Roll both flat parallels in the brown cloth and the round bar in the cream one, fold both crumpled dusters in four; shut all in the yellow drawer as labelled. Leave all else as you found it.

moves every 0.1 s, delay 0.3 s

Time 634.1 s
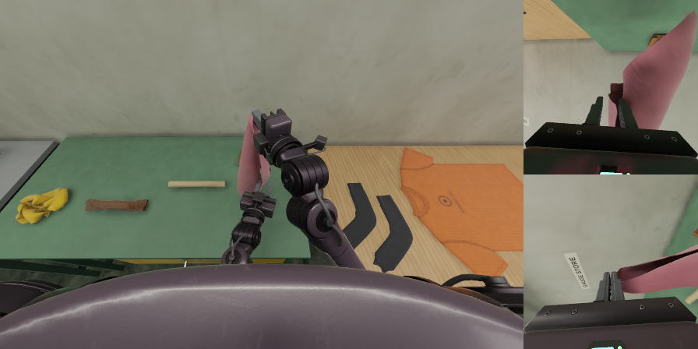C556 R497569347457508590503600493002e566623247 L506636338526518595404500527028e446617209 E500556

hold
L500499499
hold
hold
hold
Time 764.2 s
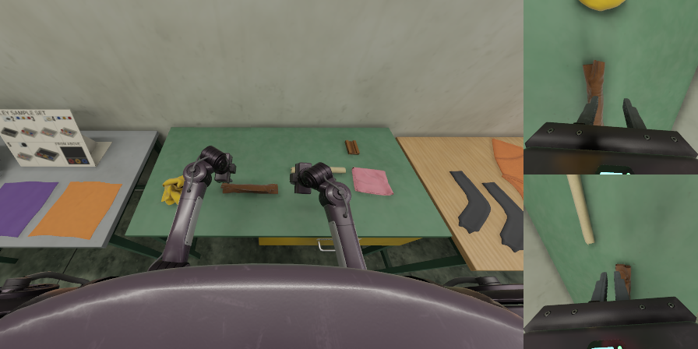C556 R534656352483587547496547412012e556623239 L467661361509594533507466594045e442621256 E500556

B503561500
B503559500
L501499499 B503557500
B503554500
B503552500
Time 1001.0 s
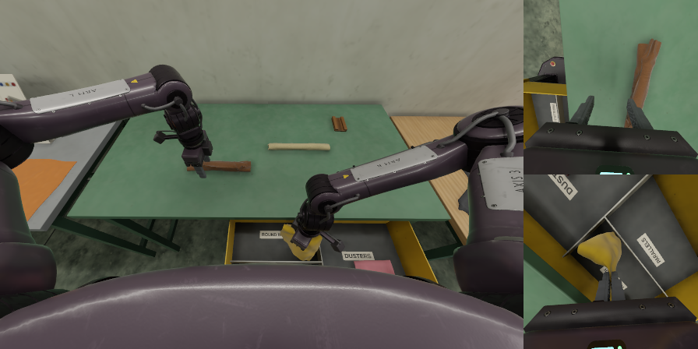C556 R537660293500600500436500423003e599551303 L452624343500600500501500600060e398542296 E500556

R504500500500514500500
R504500501500515500500
R505500501500515500500e512510491
R505500500500515500500
R506500500500516500500
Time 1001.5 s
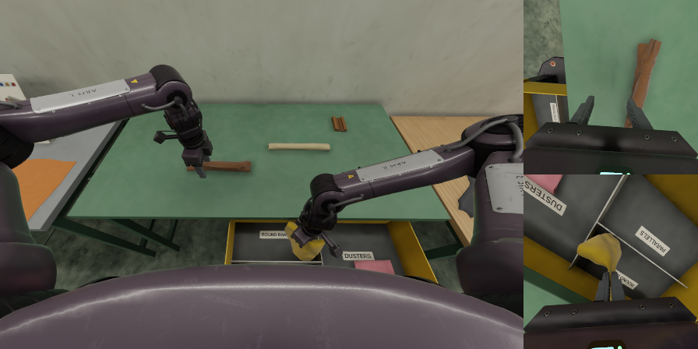C556 R539660293500600500420500440003e602552301 L452624343500600500501500600060e398542296 E500556

R506500501500516500500
R505500500500517500500
R505500500500517500500
R506500500500517500500
R506500500500518500500
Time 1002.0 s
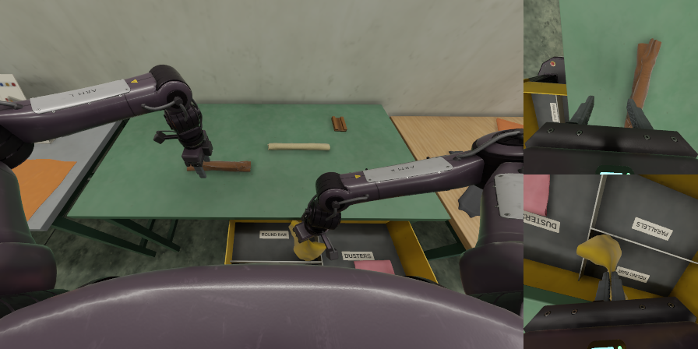C556 R542661294500600500404500471003e607556296 L452624343500600500501500600060e398542296 E500556

R505499500500517500500e504500496
R503499500501510500500e501498499
hold
hold
hold
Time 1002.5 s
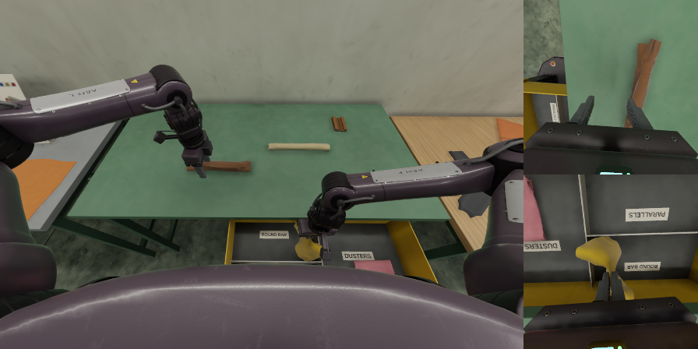C556 R545661295500600500400500499003e610556294 L452624343499600500501500600060e398542296 E500556

hold
hold
hold
hold
hold
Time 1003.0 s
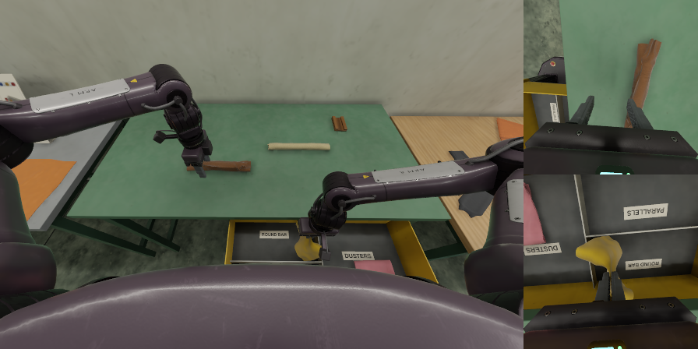C556 R545660295500600500400500499003e610556294 L452624343499600500501500600060e398542296 E500556

hold
hold
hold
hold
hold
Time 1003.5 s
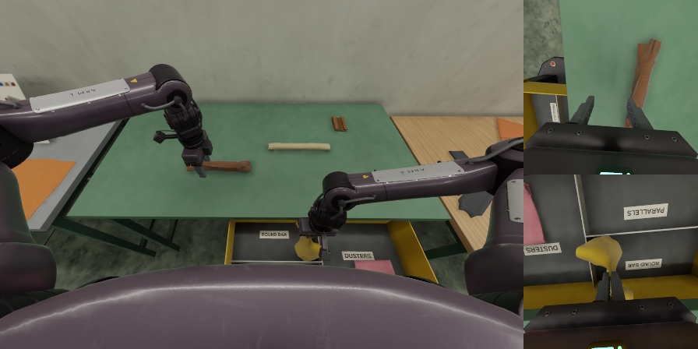C556 R545660295500600500400500499003e610556294 L452624343500600500501500600060e398542296 E500556

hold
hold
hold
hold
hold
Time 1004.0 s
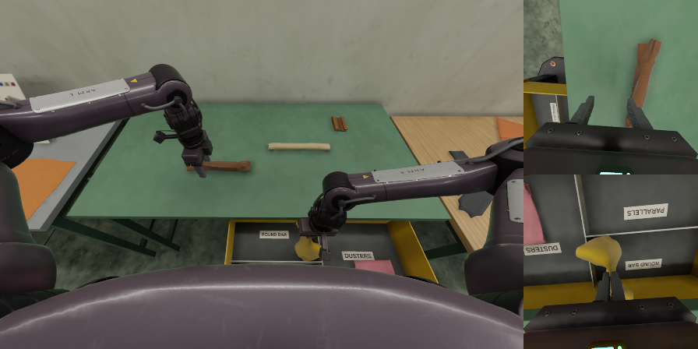C556 R545660295500600500400500499003e610556294 L452624343499600500501500600060e398542296 E500556

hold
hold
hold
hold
R505502499
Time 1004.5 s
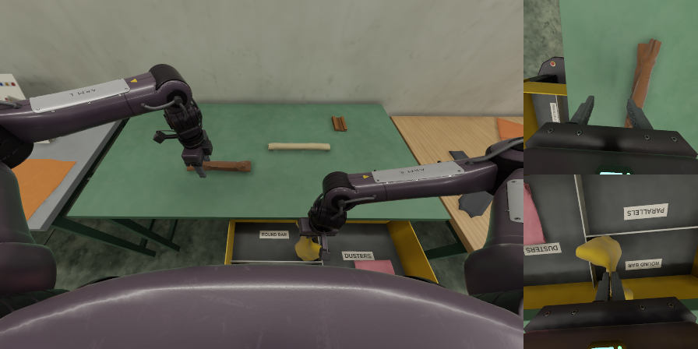C556 R545660295500600500400500499003e610556294 L452624343499600500501500600060e398542296 E500556

R511504498501501500500e511505488
R513504497502501500500e514507484
R513504497502500500500e514506484
R513504498502500500500e512502486
R513504498502500500500
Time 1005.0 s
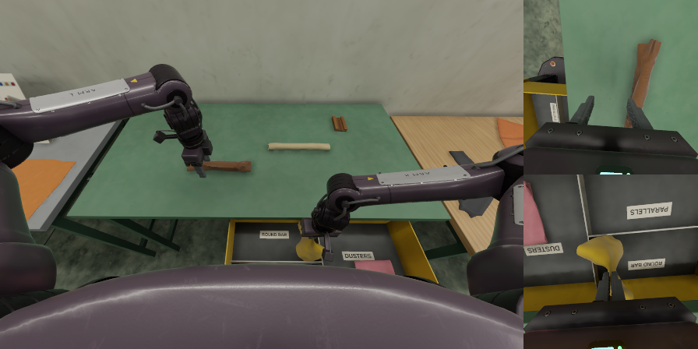C556 R549662294500600502400500500003e614558289 L452624343500600500501500600060e398542296 E500556

R512504498502500500500
R512505497502500500500
R512504497502500500500
R512504497502501500500
R512505497503501500500e510503482
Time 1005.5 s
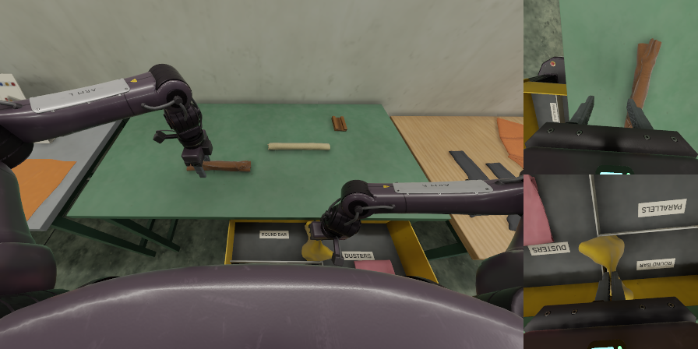C556 R556665294500600506400500499003e620558281 L452624343500600500501500600060e398542296 E500556

R513505497503500500500e510504479
R513505497503500500500
R512505498503500500500
R512505497503500500500
R512505497503500500500
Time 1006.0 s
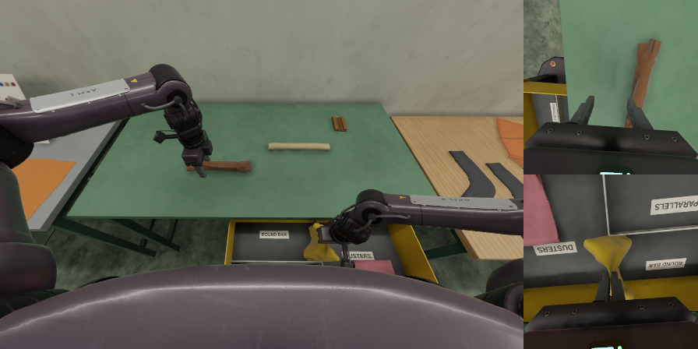C556 R563668293500599510400500500003e626559271 L452624343499600500501500600060e398542296 E500556

R511505497
R512505497501500500500
R512506498
R511506498
R511506498
